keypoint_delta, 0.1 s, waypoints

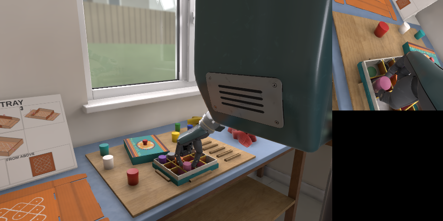R 69 366 659, -2 100 -1, -99 -2 16, 14, tips 15 28 124, 15 69 125, 7 44 63, -10 42 56, -22 42 51. Base. Camera 422, 0 26 97, 100 1 0

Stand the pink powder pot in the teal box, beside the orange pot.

R500491503509499498490499501t500492500i500505500m500499504r500499502l500499502 B500500500
